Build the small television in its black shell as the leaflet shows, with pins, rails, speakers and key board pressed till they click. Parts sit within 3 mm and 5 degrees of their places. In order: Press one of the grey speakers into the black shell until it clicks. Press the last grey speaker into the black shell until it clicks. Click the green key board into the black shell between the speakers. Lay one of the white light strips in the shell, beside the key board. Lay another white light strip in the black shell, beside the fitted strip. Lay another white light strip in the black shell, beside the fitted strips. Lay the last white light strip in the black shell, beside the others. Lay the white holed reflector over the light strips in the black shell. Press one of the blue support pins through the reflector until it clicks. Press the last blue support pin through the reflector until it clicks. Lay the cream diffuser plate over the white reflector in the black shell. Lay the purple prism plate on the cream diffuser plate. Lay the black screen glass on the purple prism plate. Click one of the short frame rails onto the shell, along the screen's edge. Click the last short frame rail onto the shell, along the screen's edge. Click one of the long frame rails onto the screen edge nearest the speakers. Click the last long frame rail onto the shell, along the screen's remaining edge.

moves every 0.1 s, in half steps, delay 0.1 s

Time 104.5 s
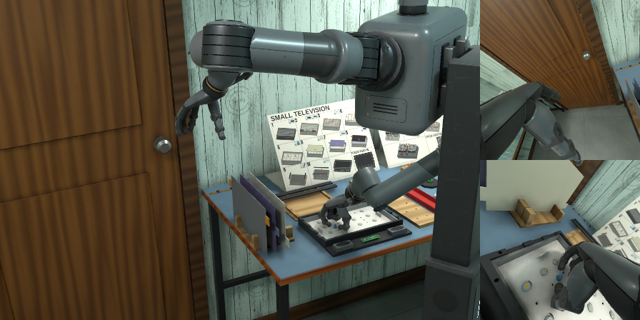C522 R569734665501600499433501574014t517526608i526568608m506544572r487541564e655637624 L471628617500600499580499440096t517513622i529394623m506393625r482393621e491550518

R500498500i500497500
R504482502t500502500m500500501
R509460506
R529452520
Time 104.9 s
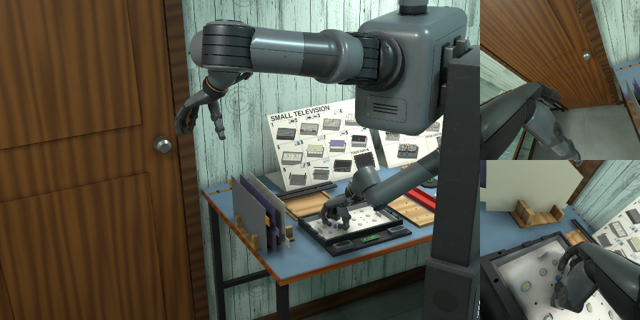C522 R569733666501600499433501574011t517527608i526565609m506544574r487540566e656636624 L471628617500600499580499440096t517513622i529394623m506393625r482393621e491550518

R555456539500498500500e561468530
R574466553500496500500e568462540
R582476559500496500500e563458541
R585486560500496500500e557458538
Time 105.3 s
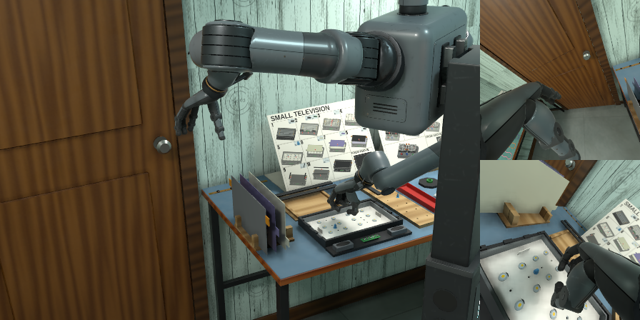C522 R579723673501600499432501573010t517528607i526565609m506544575r487540566e668630629 L471628617500600499580499440096t517513622i529394623m506393625r482393621e491550518

R583490561500496500500e550456537
R583494561e544458536
R583496561500496500500e537458533
R583498561e531462530
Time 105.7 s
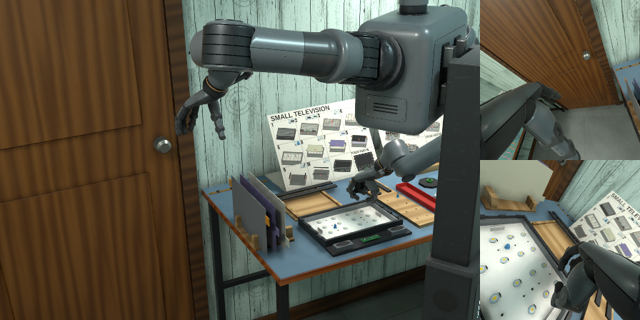C522 R597721687500600499430501571010t517528607i526565609m506544575r487540566e679621637 L471628617500600499580499440096t517513622i529394623m506393625r482393621e491550518

R584502563500496500500
R586506562
R585508560500496500500
R579512559
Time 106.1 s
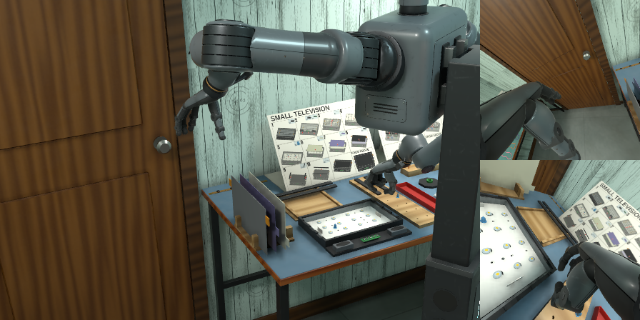C522 R615721700500600499428501569010t517528607i526565609m506544575r487540566e684613644 L471628617500600499580499440096t517513622i529394623m506393625r482393621e491550518

R575518555502498499500
R557522542502498499500
R536522527
R517516513
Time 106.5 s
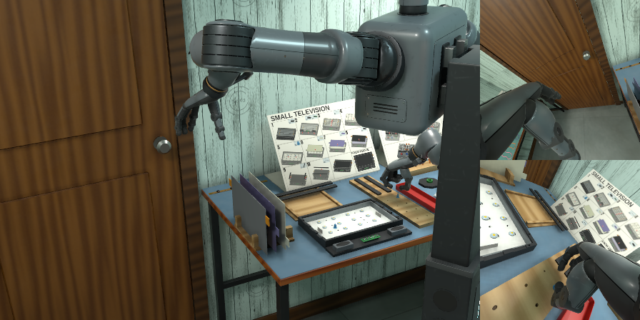C522 R632725712500600500426500568010t517528607i526565609m506544575r487540566e683613648 L471628617500600499580499440096t517513622i529394623m506393625r482393621e491550518

R505508504
hold
hold
R497516502499498498500
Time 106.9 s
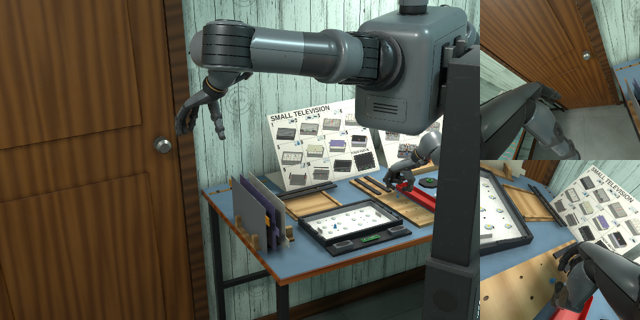C522 R633726713500600500426500568010t517528607i526565609m506544575r487540566e683614648 L471628617500600499580499440096t517513622i529394623m506393625r482393621e491550518

R494534506
R495534508
R498524504502498499500
R500512500
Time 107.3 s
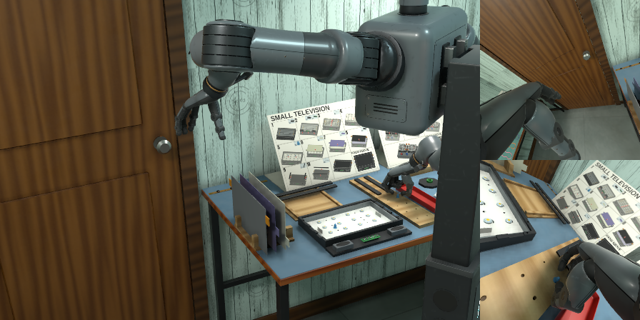C522 R632732714501600499426501567010t517528607i526565609m506544575r487540566e679617650 L471628617500600499580499440096t517513622i529394623m506393625r482393621e491550518

hold
hold
hold
Rt500501500i500497500
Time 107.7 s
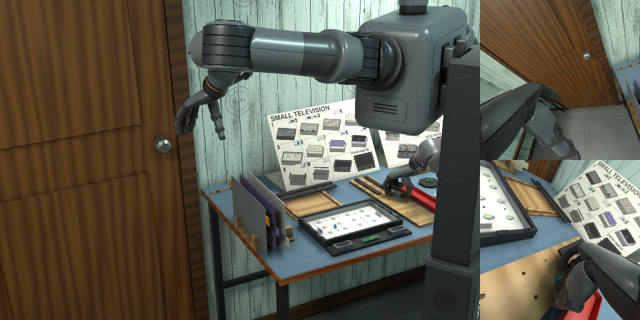C522 R632733714501600500425501566010t517528607i526565609m506544575r487540566e678619649 L471628617500600499580499440096t517513622i529394623m506393625r482393621e491550518

Rt500503500i499495500
Rt500503500
Rt500503500i499495500
Ri499495500
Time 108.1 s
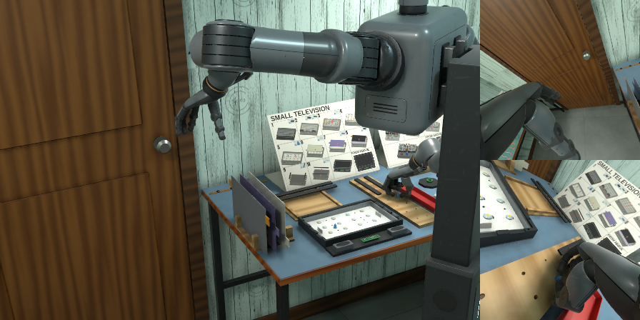C522 R632733714501600500425501566005t517530608i525560609m506544575r487540566e678619649 L471628617500600499580499440096t517513622i529394623m506393625r482393621e491550518

Rt500502500i499495500
Rt500503500i499495500
Rt500504500i499495500
Rt500504500i499495500
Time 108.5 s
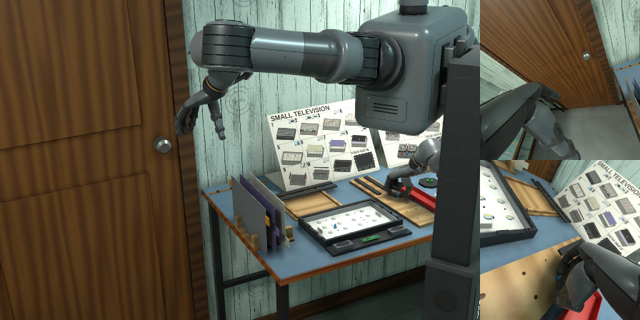C522 R632733714501600500425501566000t517533608i525555609m506544575r487540566e678619649 L471628617500600499580499440096t517513622i529394623m506393625r482393621e491550518

Rt501501499i500499499
Rt501504497i500497497m500500498r500500498
Rt502505497i500496496m500500497r500500497
R498500501t501505497m500500497
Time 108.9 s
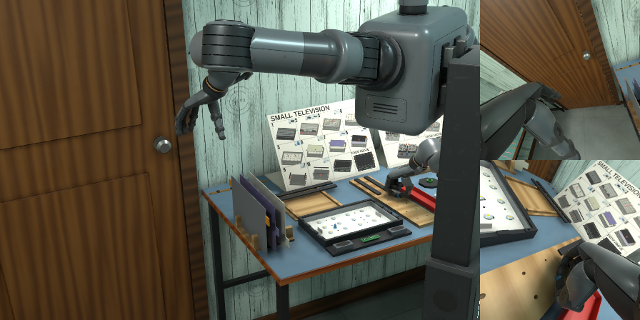C522 R632733714501600500425501566000t517533608i524553609m506544574r487540566e678619649 L471628617500600499580499440096t517513622i529394623m506393625r482393621e491550518

Rt501506498i500494498m500500497r500500497
R500498500m500500497r500500497
R500490500m500500497
R498480497i500495497m500500497r500500497
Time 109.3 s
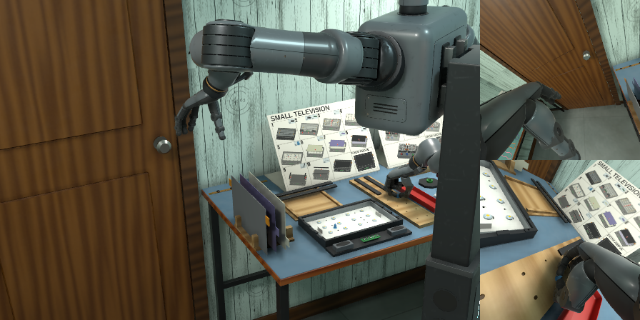C522 R632733714501600500425501566000t517533608i524553609m506544570r487540561e678618649 L471628617500600499580499440096t517513622i529394623m506393625r482393621e491550518

R486468485500502500500
R468462468m500500497r500501497
R446466449500504500500
R430476433500506500500t502507497m500500497
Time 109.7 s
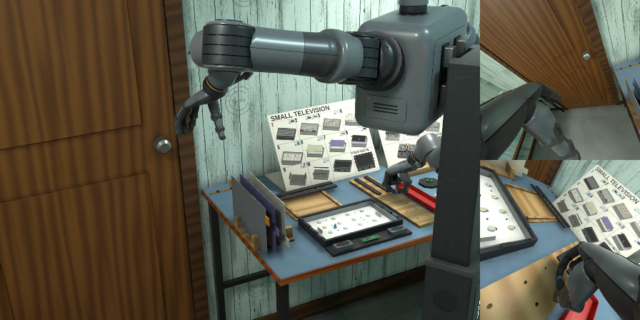C522 R627726710501600500426501567000t517533608i524553609m506544566r487541558e683614646 L471628617500600499580499440096t517513622i529394623m506393625r482393621e491550518

R422484424500506500500m500501498r500501499
R422492424500506500500e487522454
R423500426500506500500e479530452
R421506427499506503500e469536446
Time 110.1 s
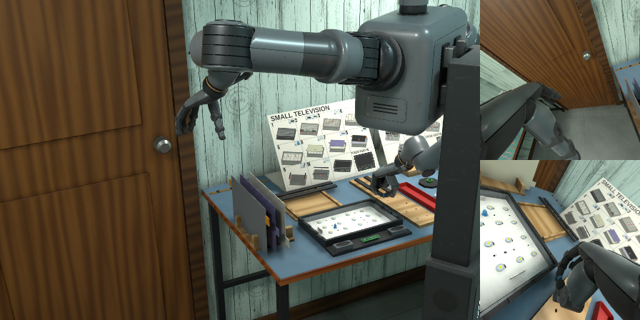C522 R613723695502600500429501570000t517533608i524553609m506545564r487542557e682617638 L471628617500600499580499440096t517513622i529394623m506393625r482393621e491550518

R426514431499506503500e459540443
R433522438500504500500e454540446
R452528454e459534457
R474526474500502500500e467522471
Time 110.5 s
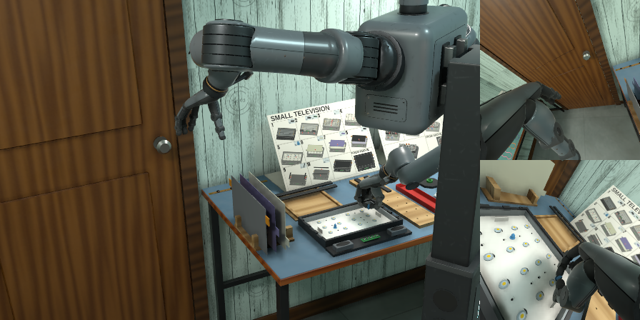C522 R596727679501600500432501573000t517533608i524553609m506545564r487542557e672627625 L471628617500600499580499440096t517513622i529394623m506393625r482393621e491550518

R489516490
hold
hold
hold
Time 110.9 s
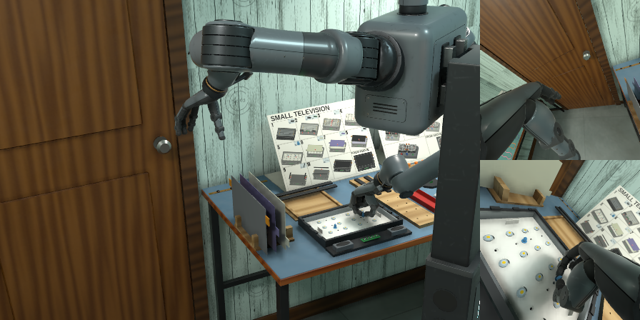C522 R594730677501600500433501574000t517533608i524553609m506545564r487542557e670628623 L471628617500600499580499440096t517513622i529394623m506393625r482393621e491550518

hold
hold
R502506499
R503514498
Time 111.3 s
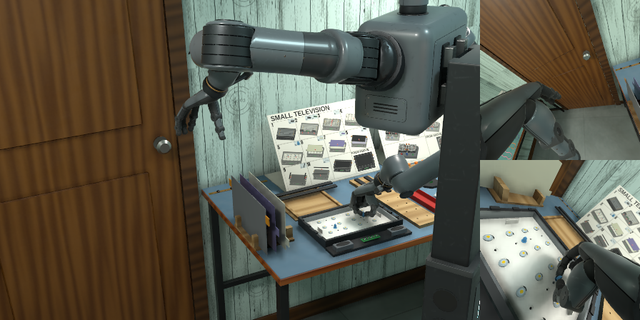C522 R594730677501600500433501574000t517533608i524553609m506545564r487542557e670628623 L471628617500600499580499440096t517513622i529394623m506393625r482393621e491550518

R503514498
R503512501502498499500
R500512500
R500516500500500500500
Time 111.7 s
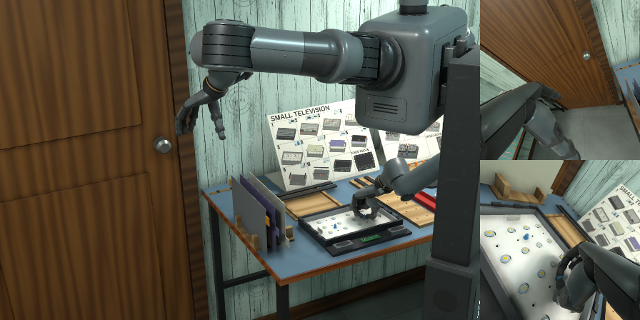C522 R594733677501600500432501573000t517533608i524553609m506545564r487542557e668629621 L471628617500600499580499440096t517513622i529394623m506393625r482393621e491550518

R501518502
R503518501
R501518502t502505498i500497499m500500501
R503518501m500499502r500500501
